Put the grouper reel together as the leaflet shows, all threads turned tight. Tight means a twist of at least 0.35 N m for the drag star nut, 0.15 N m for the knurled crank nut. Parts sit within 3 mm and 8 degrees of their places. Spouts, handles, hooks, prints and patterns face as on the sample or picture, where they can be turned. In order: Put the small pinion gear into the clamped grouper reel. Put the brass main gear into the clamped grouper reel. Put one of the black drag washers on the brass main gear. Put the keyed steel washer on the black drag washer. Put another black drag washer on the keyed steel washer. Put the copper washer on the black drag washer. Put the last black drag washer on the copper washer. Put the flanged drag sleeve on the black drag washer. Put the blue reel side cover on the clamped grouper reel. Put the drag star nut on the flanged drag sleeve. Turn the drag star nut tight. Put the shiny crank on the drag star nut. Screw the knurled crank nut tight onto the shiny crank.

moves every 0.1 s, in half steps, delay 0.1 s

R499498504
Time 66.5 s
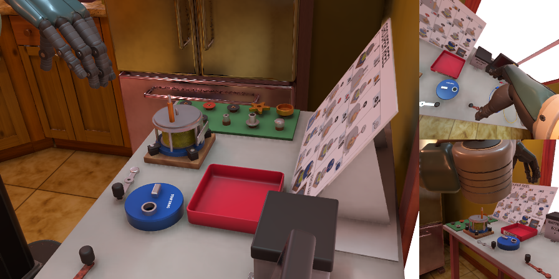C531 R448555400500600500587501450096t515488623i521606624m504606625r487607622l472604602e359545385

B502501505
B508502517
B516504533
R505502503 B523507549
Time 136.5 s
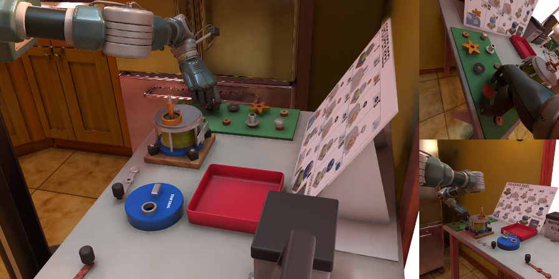C531 R494634516507600504543500410026t516518607i516575607m506544574r490540566l478539559e457562462

R498500502e498512500
hold
R500500502i501495500
hold
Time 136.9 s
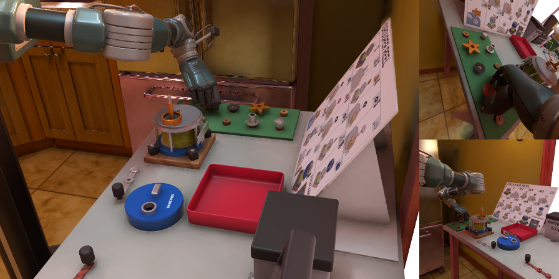C531 R495634516507600504543500410019t516523606i517570607m506544574r490540566l478539559e457563462

Rt500499500i500495500
Rt500496500i500498500
Rt500502500m500500499r500500499
Rt501506499i501497498m500500497r500500497l501500497
hold
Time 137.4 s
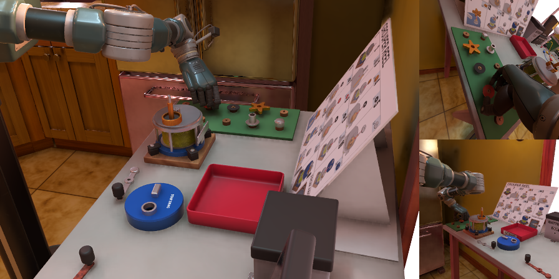C531 R495634516507600504543500410018t516522606i517566608m506544574r490540566l478539559e457563462

Ri501495498m500500497r500500497
Rm500500497r500500497l501501497
Rm500500497
Rm500500497r500500497
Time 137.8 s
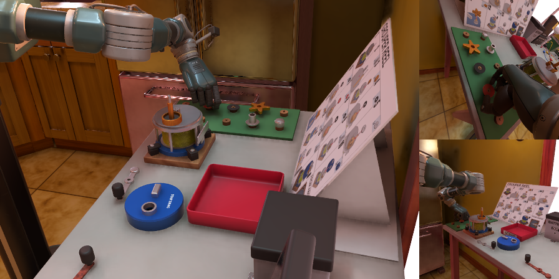C531 R495634516507600504543500410017t517524607i518568608m506544570r490540562l479540555e457563462

Rm500500497r500501497l500500498
R498494500
R498486500t499503498m500500497r500501498l500500498e499508496
R495474495
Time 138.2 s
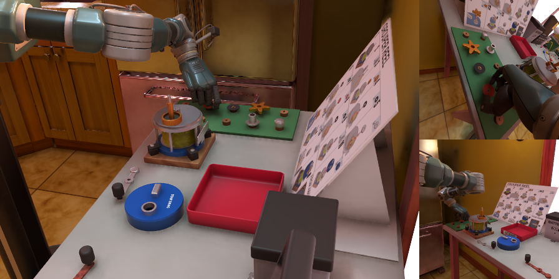C531 R495633516507600504543500410017t518524607i518568608m506544566r490540559l479540553e457563461

R490466488
R486454468m500501499r500501499l500501499e504466462
R481448453e505442450
R476444440e501430439
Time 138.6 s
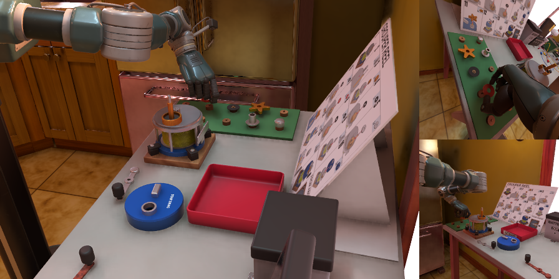C531 R493626511508600504543500410017t517524607i518568608m506544564r490541557l479541552e457557454

R474444433500500500500r499501499l500501500e494434431
R472446431
R472446429e482408439
R471448426e475384445
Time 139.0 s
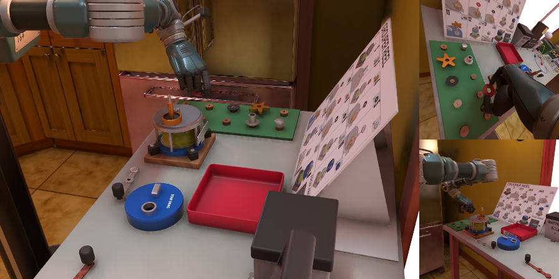C531 R487614497508600504544500410017t517524607i518568608m506545564r490542557l478542552e455541439

R471448426e468408440
R469452426
R471454424
R469456424498498500500
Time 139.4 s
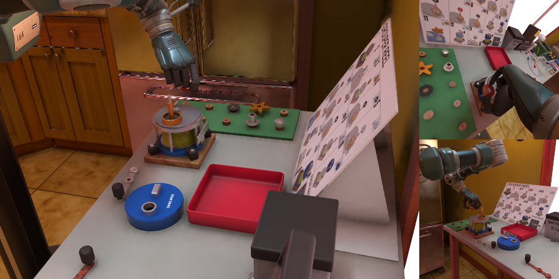C531 R481603481508600504544500410017t517524607i518568608m506545564r490542557l478542552e447527425

R469460426
R473468435
R477478446
R484492462
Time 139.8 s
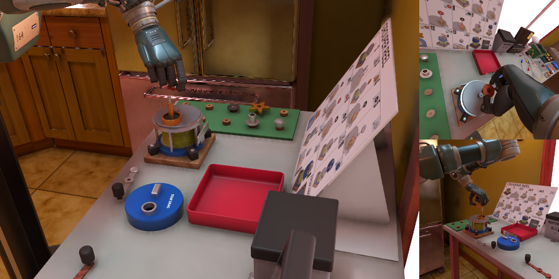C531 R475596465508600504545500410017t517524607i518568608m506545564r490542557l478542552e437523411

R489504477
R496508491
R498506500
R498504502
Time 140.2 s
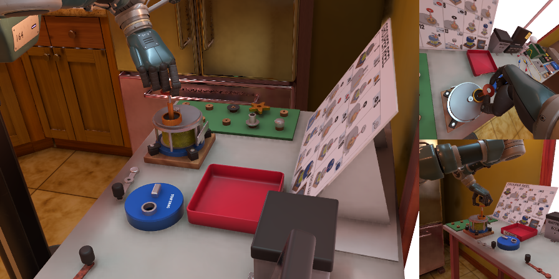C531 R474596460508600504545500410017t517524607i518568608m506545564r490542557l478542552e434524408

hold
hold
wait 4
R499498504
hold
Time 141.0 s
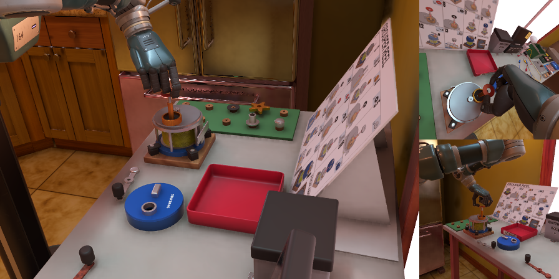C531 R474597460508600504544500410017t517524607i518568608m506545564r490542557l478542552e434524408

hold
R497500503
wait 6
R499504504
R499510504t498503498
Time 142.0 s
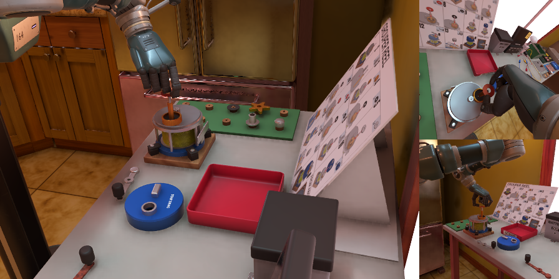C531 R474597461508600504544500410017t517524607i518568608m506545564r490542557l478542552e435524408

R499512504
R497510503
R497508503
R498508502
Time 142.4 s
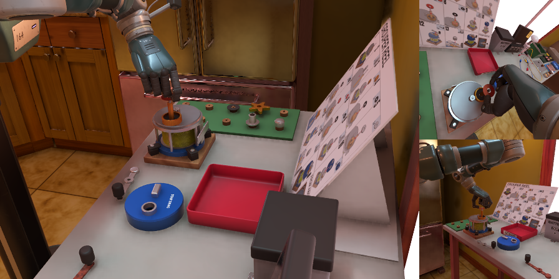C531 R474600461508600504544500410017t516524607i518568608m506545564r490542557l478542552e436526408

R500510502
R500510502
R498506502
R498504502
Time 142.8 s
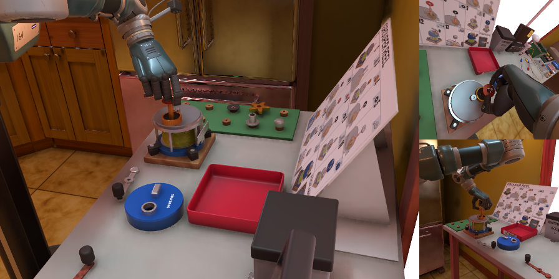C531 R474602461508600504544500410017t516524607i518568608m506545564r490542557l478542552e436527408

R498504502
R497504503
R497504503
R498506502
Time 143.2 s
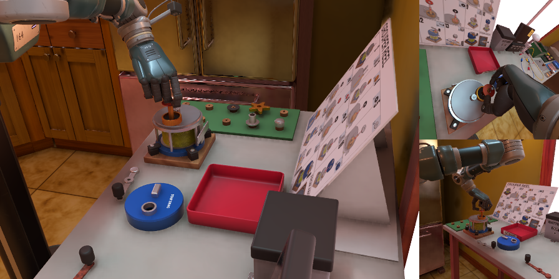C531 R474603461508600504544500410017t516524607i518568608m506545564r490542557l478542552e436528409

R500508502
R500508502
R497510503
R497510503
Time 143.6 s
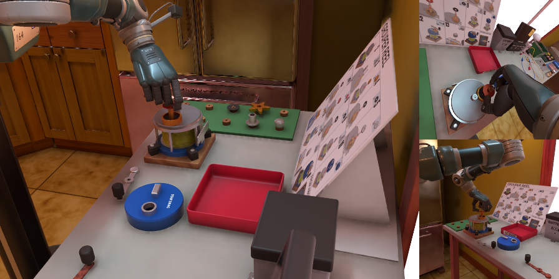C531 R474605461508600504544500410017t516524607i518568608m506545564r490542557l478542552e437529409

R498510502
R498510502
R498510502
R499508504
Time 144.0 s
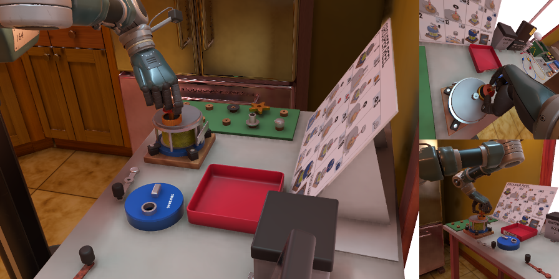C531 R474607461508600504544500410017t516524607i518568608m506545564r490542557l478542552e437530409

R499508504
R498510502
R498510502
R498506502
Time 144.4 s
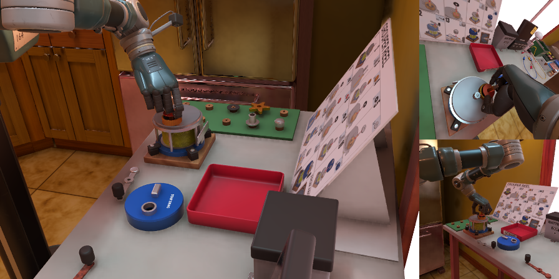C531 R474609461508600504544500410017t516524607i518568608m506545564r490542557l478542552e438531409

R500504502
R500504502
R500498502
hold
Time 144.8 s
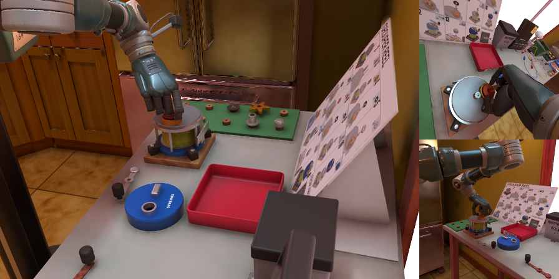C531 R474610461508600504544500410017t516524607i518568608m506545563r490542557l478542552e438532409

hold
R497500503
hold
hold
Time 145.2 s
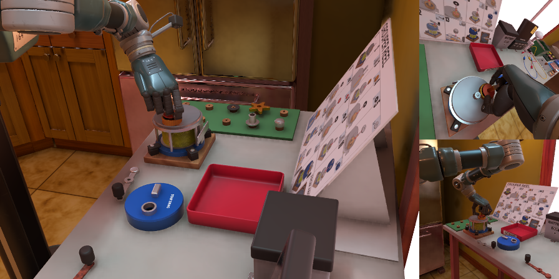C531 R474610461508600504544500410017t516524607i518568608m506545564r490542557l478542552e438531409

R499498504t500502498i500495498
Rt500501499i500498499
R500496502t500499500i500501500
R500494502
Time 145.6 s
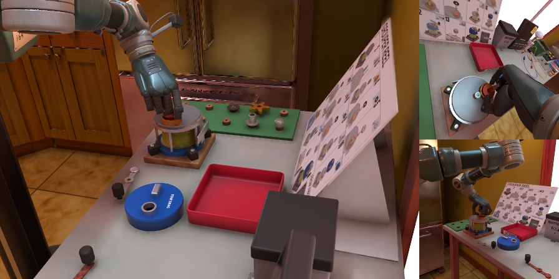C531 R474610461508600504544500410017t516524607i517568608m506545564r490542557l478542552e438531409

R499486504t499498500i500502500
R497474503t499495500i499506500m500499503r500500502l500499502
R501454506t500495500i499506500m500499505l500498504
R507438514m500500507r500498506l501498505
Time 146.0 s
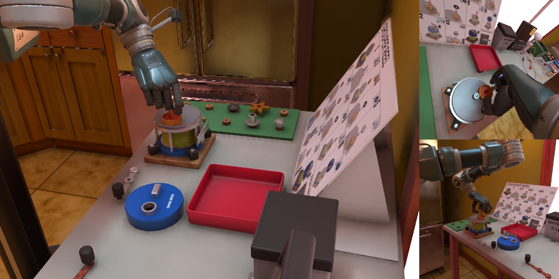C531 R474604461508600504544500410024t515520607i517574608m506544567r490542558l478541553e437529409

R518426529m500500506r500499503l501499504
R529426545m500500505l500500503
R540438562r500500502l500500502e523452554
R548456572e529450574
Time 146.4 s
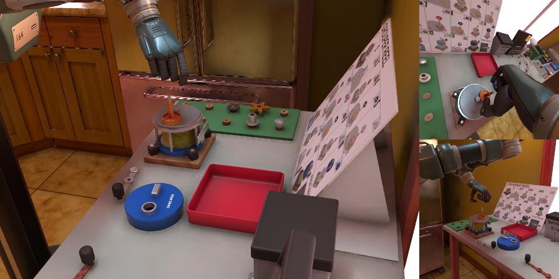C531 R480590470508600504544500410026t516518607i516575608m506544573r490541562l478540558e440520416

R553478577l501500501e536470579
R555496579r500500502l501500501
R555514579r500500502
R553528577r500500502
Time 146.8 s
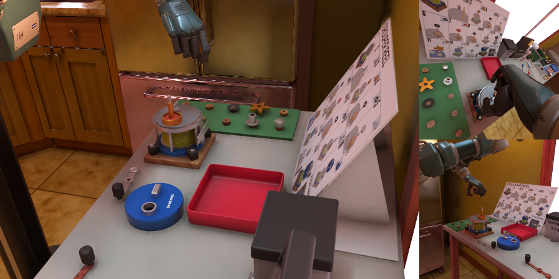C531 R492588486508600504544500410026t516518607i516575608m506544574r490541564l479540559e448517434

R550542572500502500500
R546552569
R542562562
R537570557e522562560
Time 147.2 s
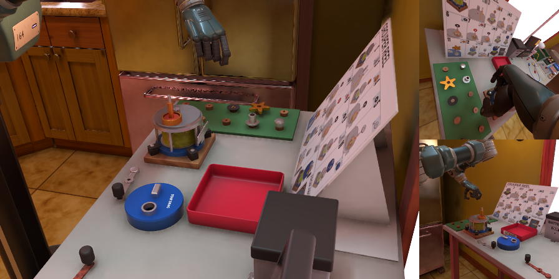C531 R503599500507600503543500410026t516518607i516575608m506544574r490541565l479540559e455526450

R533578548e517568553
R526584540e514572550
R520588531e509588535
R513590523
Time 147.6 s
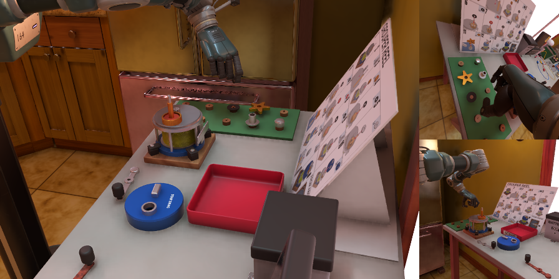C531 R509616509507600503543500410026t516518607i516575608m506544574r490541565l479540559e458542461

R507582514e497600512
R503566507e492594498
R500550500e491570496
R500532500e493542503
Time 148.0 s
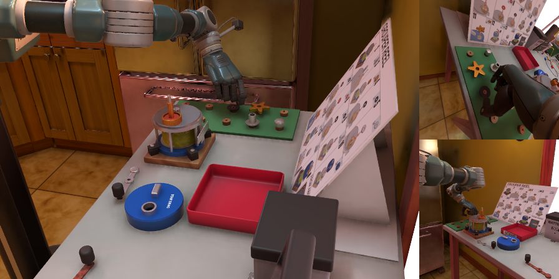C531 R511631510507600503543500410026t516518607i516575608m506544574r490541565l479540559e457559463

R498518502e494526499
R498510502e496518499
hold
hold
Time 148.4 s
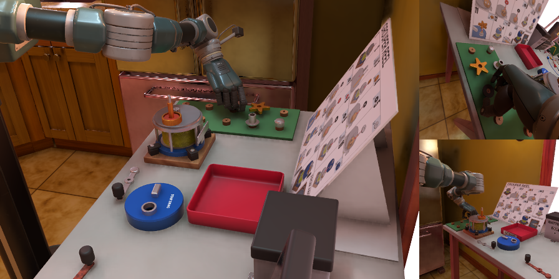C531 R511634511507600504544500410026t516518607i516575608m506544574r490541565l479540559e457564463

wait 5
R498500500
hold
hold
hold
Rt501505500i501495500
Re498512502
Ri501495500
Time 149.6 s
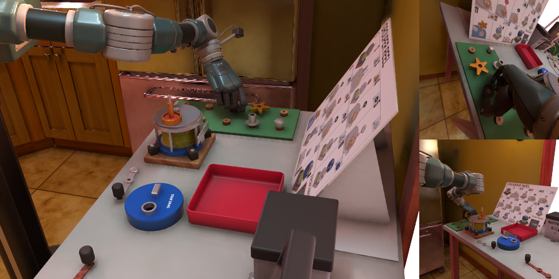C531 R511634510508600503543500410023t516520607i517573608m506544574r490541565l479540559e456564462

Ri500495500
Ri500495500
Rt500502500i500495500
Rt500499499i500499499
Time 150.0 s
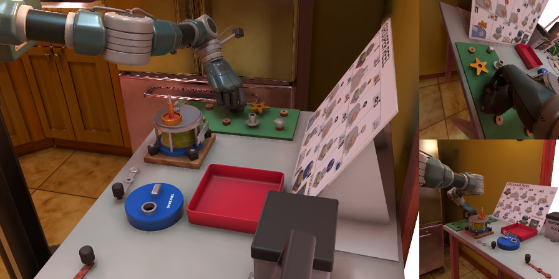C531 R511634510507600503543500410017t517523607i517567608m506544574r490541565l479540559e456565462

Rt500502499i501497498
Rt500504498i501496497m500500497r500500497l500500497
Rt500504499i501496498
Rt500504498i501494498m500500497r500500497l501500497
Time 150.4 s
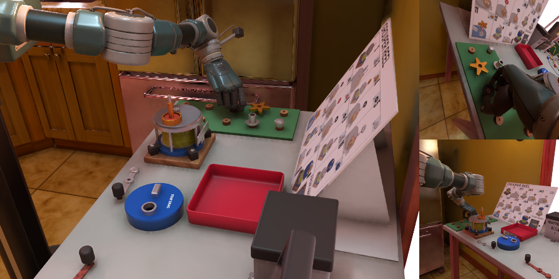C531 R511634510507600503543500410017t517524607i517568608m506544572r490541564l478540558e456565462

Rm500500497r500500497l501501498
Rm500500497l501501498
Rm500500497r500500497l500500498
Rt499503499m500500497r500501497l500500498
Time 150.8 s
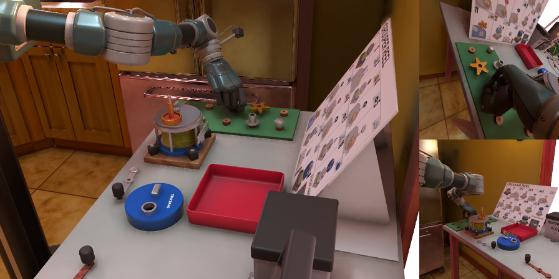C531 R511634510507600503543500410017t518524607i518568608m506544568r490541561l479540555e456565462

R498496500
R498490500m500500497r500501498l500501498e498508498
R497480497
R491472494
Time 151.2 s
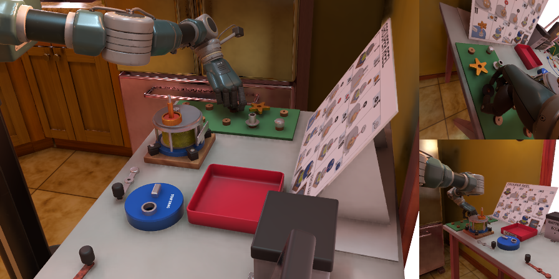C531 R511633510508600504543500410017t517524607i518568608m506544565r490541558l478541553e456565461

R483460482m500501499r500501499
R473452465
R463446451
R455444441e496458425
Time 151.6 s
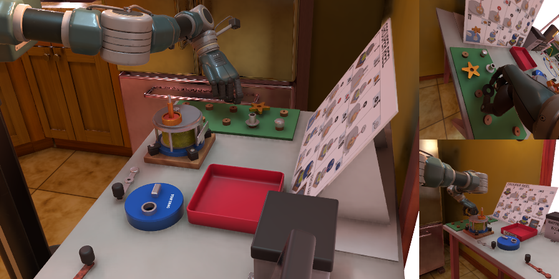C531 R507624505508600504544500410017t517524607i518568608m506545564r490542557l478541552e456560451

R450442436500500500500e494432425
R449444434e489410426
R449446434
R449448434500500502500e474400439
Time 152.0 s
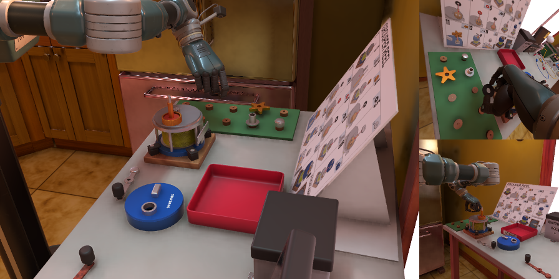C531 R497612491509600504544500410017t517524607i518568608m506545564r490542557l478541552e454545435

R447452433e468408440
R447450431e460438430
R446456429e453462422
R448456429e448450429
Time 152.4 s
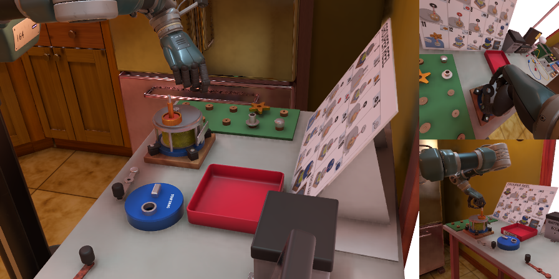C531 R486602477508600504544500410017t517524607i518568608m506545564r490542557l478541552e446530420

R450464436e448452440
R456472448
R466486460
R477500475
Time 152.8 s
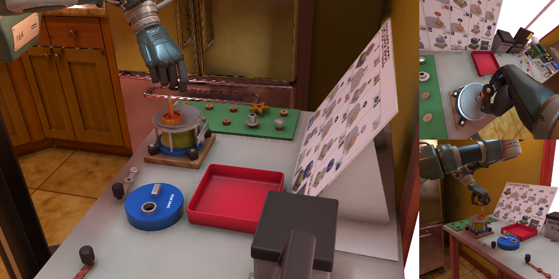C531 R476595463508600504544500410017t517524607i518568608m506545564r490542557l478541552e436524409

R486508487500498500500
R495508497
R498504502
R500502502
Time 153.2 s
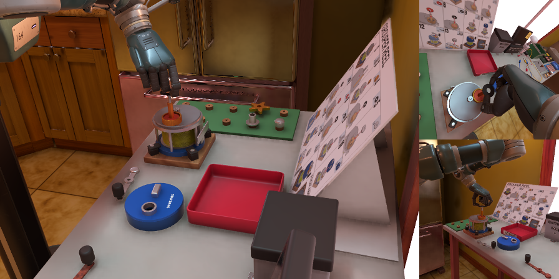C531 R474597460508600505545500411017t517524607i518568608m506545564r490542557l478541552e434525407

hold
hold
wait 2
R497502503
R497506503
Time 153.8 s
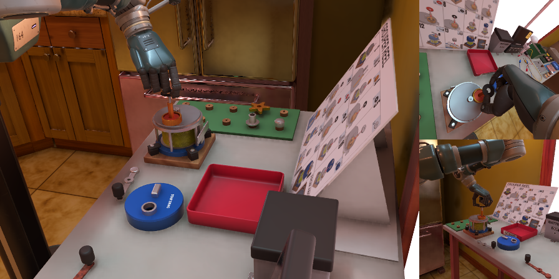C531 R474597460508600505545500411017t517524607i518568608m506545564r490542557l478541552e434525407

R499508504
R499510504
R499510504
R499510504
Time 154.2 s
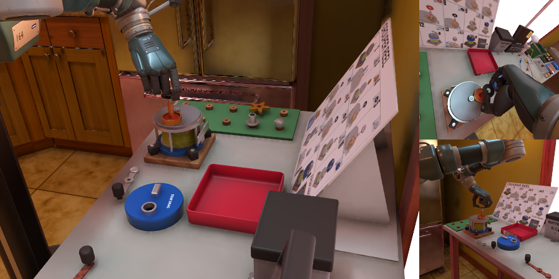C531 R474599461508600505545501411017t517524607i518568608m506545564r490542557l478541552e435526407

R500510502
R498510502
R498508502
R497506503
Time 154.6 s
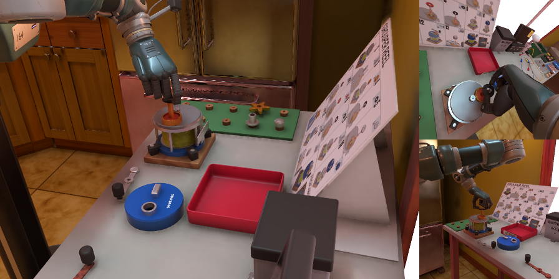C531 R474601461508600504545500411017t517524607i518568608m506545564r490542557l478541552e435527408

R497506503
hold
R500504502
R500504502
